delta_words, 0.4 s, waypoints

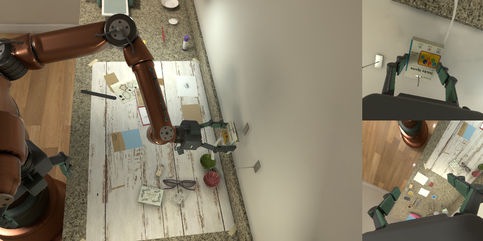R -239 710 242, 0 100 0, 61 0 79, 138. L 288 945 581, 98 18 13, -13 0 99, 86. Camera 1197, 10 82 56, 99 -12 0

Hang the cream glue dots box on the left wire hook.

R right 0 L down 1 open 22
